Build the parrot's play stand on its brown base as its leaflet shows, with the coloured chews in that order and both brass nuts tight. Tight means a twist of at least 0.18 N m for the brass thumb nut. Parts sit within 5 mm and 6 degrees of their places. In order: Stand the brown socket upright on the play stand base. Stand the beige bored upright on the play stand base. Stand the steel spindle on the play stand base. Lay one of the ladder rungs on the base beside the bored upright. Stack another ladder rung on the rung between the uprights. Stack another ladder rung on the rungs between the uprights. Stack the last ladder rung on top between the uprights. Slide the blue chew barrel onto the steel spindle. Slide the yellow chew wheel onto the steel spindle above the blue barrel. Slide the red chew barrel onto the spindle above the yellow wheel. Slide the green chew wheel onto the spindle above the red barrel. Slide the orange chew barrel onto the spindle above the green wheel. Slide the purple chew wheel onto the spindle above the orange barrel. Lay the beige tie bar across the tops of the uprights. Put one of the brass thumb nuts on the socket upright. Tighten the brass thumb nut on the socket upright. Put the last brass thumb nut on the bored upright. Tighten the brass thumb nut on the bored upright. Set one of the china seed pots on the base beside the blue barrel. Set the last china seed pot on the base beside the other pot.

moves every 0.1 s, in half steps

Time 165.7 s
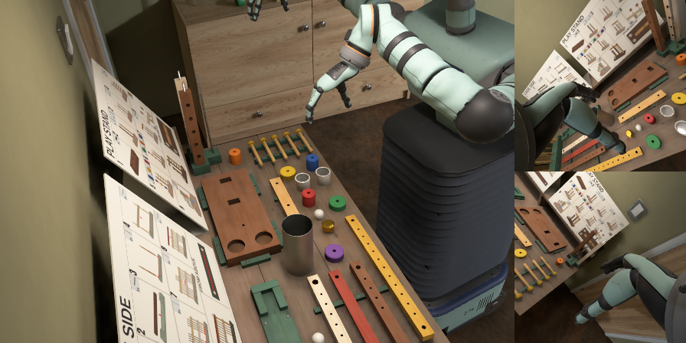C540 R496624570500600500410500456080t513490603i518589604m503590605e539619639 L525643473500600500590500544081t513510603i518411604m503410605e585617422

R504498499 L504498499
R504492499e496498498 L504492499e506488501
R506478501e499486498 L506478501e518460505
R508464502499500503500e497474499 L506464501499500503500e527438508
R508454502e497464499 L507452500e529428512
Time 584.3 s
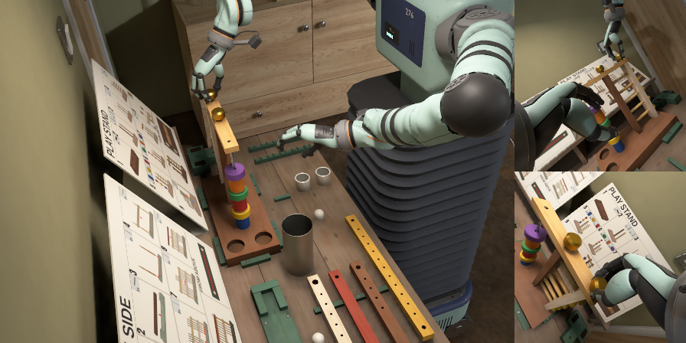C540 R458641497500600500418500443008t510530603i520548604m503552605e488592584 L504660463446579529583555504046t513490604i518431605m503431605e569594397

hold
R502492503502500499500t507518493i497488495m501492497
R501492502502498499500t499500500i500499500m500499500
R501494502500496500500t499499500i500501500m500501500
R504494502500496500500i501501500m500502500
R504494502500496500500t500500499i500502500m500502500
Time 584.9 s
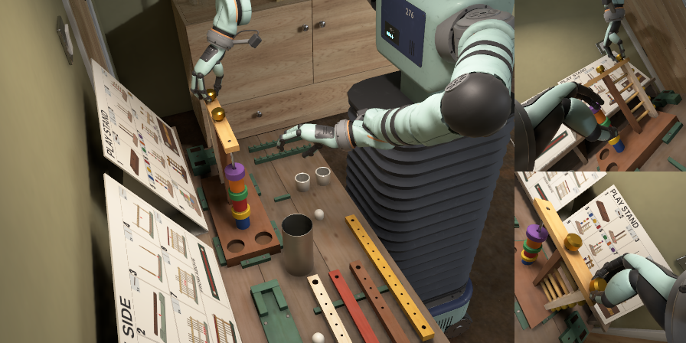C540 R458641497500600500420500441013t509526603i520550605m503554605e488592584 L504660463446579529583555504046t513490604i518431605m503431605e569594397

R501494502499496498500t500499500i500502500m500502500
R501496502499496498500t502491501i500509500m500508500
R502496503500492500500t503489501i499512500m500510500
R502496503500468500500t503491501i498512500m501506500
R502498503500444500500t502497500i498504500m501501500
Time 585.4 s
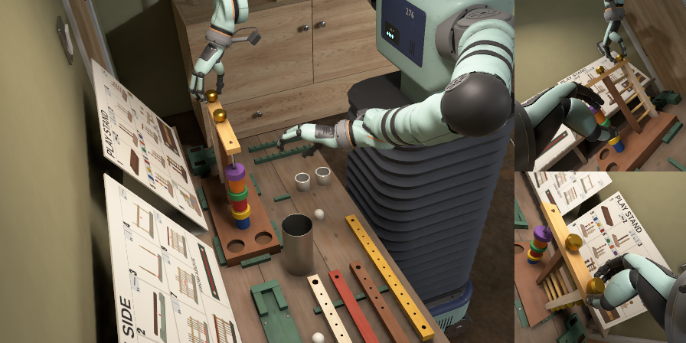C540 R458640496500600500428501431034t512517604i519563605m503563605e488594586 L504660463446579529583555504046t513490604i518431605m503431605e569594397

R501498504500434500500t501500500
R499498503500436500500i499498500m500499500
R501498502498460501500
R503498501498486501500
hold
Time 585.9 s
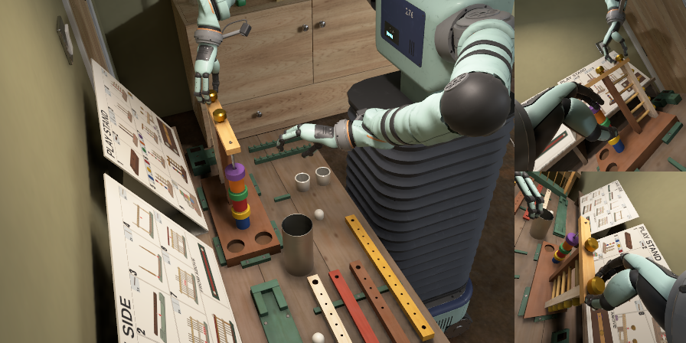C540 R458641497500600500463500407033t513516604i518562605m504562605e488600588 L504660463446579529583555504046t513490604i518431605m503431605e569594397

hold
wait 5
R503498501
hold
R501498502
hold
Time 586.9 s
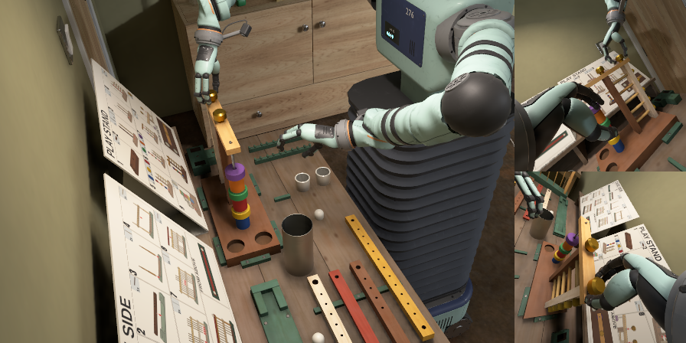C540 R458641497500600500463500407033t513517604i518562605m504562605e488600588 L504660463446579529583555504046t513490604i518431605m503431605e569594397

hold
R502498503499502498500t500505500i500495500m500494500
R503498505t500510500i500489500m500489500
R503498505500504500500t500511500i500488500m500488500
Rt500510500i500492500m500495500
R502496503500504500500t500503500i500501500m500495500
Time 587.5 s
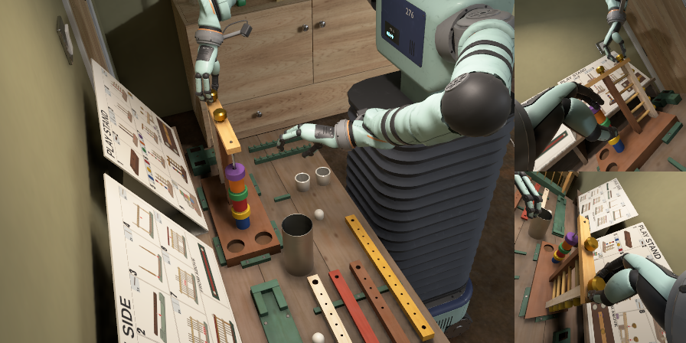C540 R458641497500600500461500408014t513526605i518553606m504552606e488600589 L504660463446579529583555504046t513490604i518431605m503431605e569594397

R503496501500506500500t501511496i499490497m500495498
R503498501500506500500t503525488i499480491m500490495
R502496503500504500500t504527486i499478490m501490494
R502494503500504500500t503523490i499481492m501492496
R504494502500506500500
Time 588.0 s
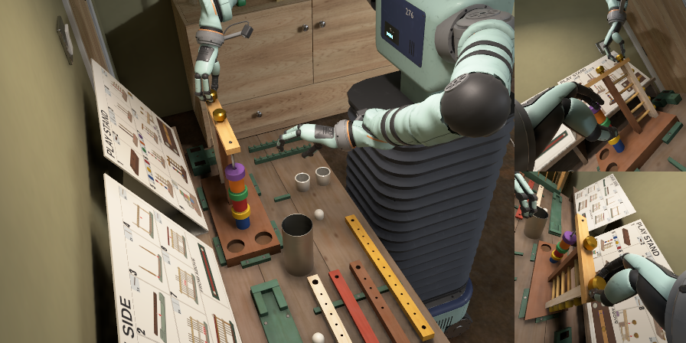C540 R458641497500600500457500410009t513529603i518551605m503550605e488599589 L504660463446579529583555504046t513490604i518431605m503431605e569594397

R504494502502516499500
R504494502502528499500e501478490
R503494501500534500500
R503494501501534502500
R504494502502532499500t507525488i497481491m500490495
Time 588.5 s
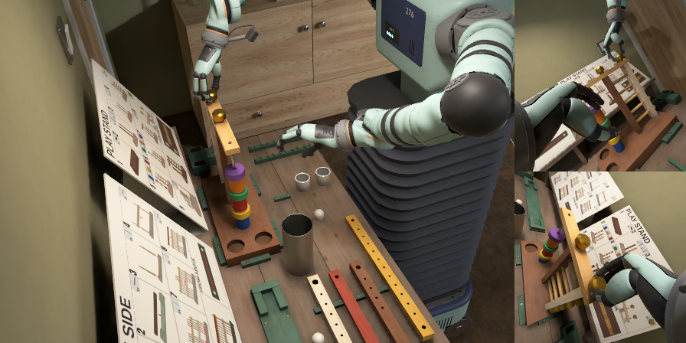C540 R458641497500600499436499423009t509529603i520550605m504551605e488595588 L504660463446579529583555504046t513490604i518431605m503431605e569594397

R504494502502532499500t509529485i496479489m500488494
R504494502502534499500t511532482i498476487m501487493
R504494502502532499500m501488494
R502494503503520501500t509531483i498474487m501490495
hold
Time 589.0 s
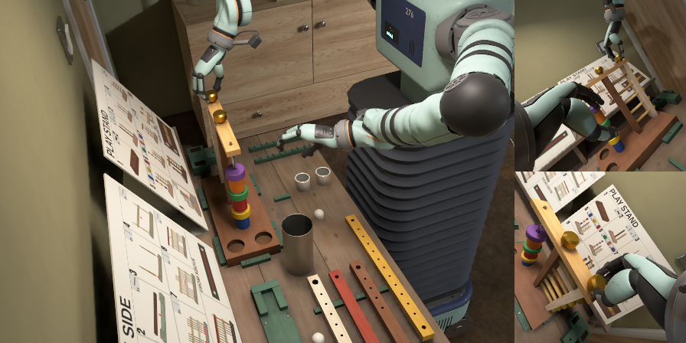C540 R458641496500600499419499442005t510531602i519553605m504546603e489591584 L504660463446579529583555504046t513490604i518431605m503431605e569594397

R504494502502502499500i497472485m500496498
hold
hold
Rt510529483
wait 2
R505492504
hold
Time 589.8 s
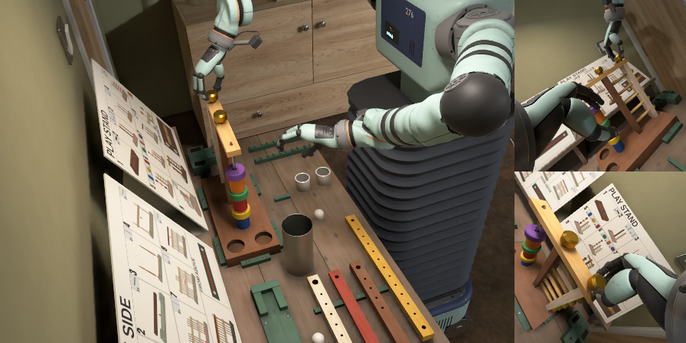C540 R458641496500600499418499443005t511532602i519553605m504544602e489591584 L504660463446579529583555504046t513490604i518431605m503431605e569594397

Rt510529484i497470484m500497499
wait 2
R502492503502498499500t506516494i498484494m500499500
Rt499500500i500499500m500501500
R502494503502498499500t500499500i500501500
R501494502502496499500t500499500i500501500m500502500
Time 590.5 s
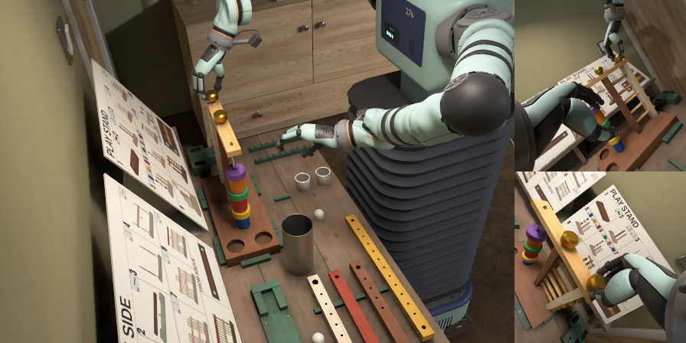C540 R458641497500600500419500441008t510529603i520556606m503545603e489591585 L504660463446579529583555504046t513490604i518431605m503431605e569594397

R501494502502496499500t501499500i500501500m500502500
R502496503500496500500t500498500i500502500m500503500
R504496502500494500500t501490501i499508500m500513501
R503496501500490500500t502488501i498509499m500517501
R501498502500470500500t502491501i498504499m501517501
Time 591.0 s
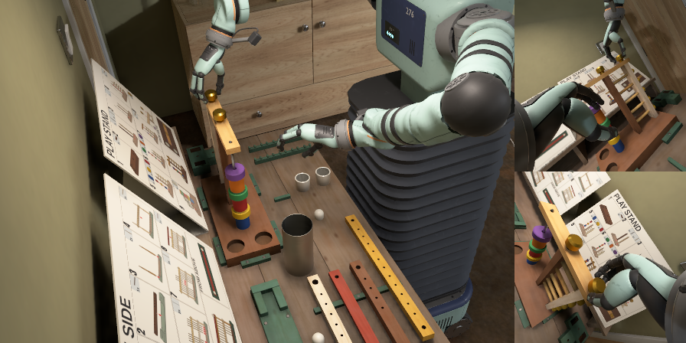C540 R458641497501600500423501436026t511521603i519563606m503557604e489592585 L504660463446579529583555504046t513490604i518431605m503431605e569594397

R502498503500444500500t501496501i499499500m500507501
R501498504500434500500m500500501
R499498503498436501500
R501496502497460499500
Rm500499500
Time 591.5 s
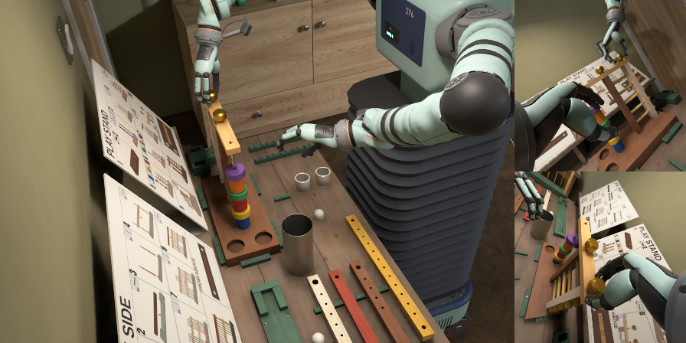C540 R458641497501600500463500407033t512517604i518562606m504563605e488599588 L504660463446579529583555504046t513490604i518431605m503431605e569594397

R503498501500498500500
hold
hold
R502496503
hold
hold
